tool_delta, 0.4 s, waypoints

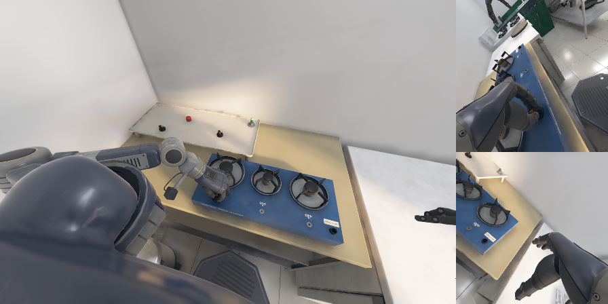R 466 386 56, 0 100 0, 14 0 99, 96, tips 15 -12 123, 21 106 124, 4 106 125, -13 107 122, -28 104 102. L -41 523 230, 0 100 0, -98 0 19, 6, tips 15 -36 124, 24 -56 125, 6 -58 124, -10 -43 56, -22 -41 51. Base. Head 28 50. Camera 611, 0 77 64, 100 0 0

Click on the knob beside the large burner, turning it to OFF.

R501501500500500500500 L500502514499500500494t503484494i497507497m500508497r500500500l501500501 B500500500 E499500
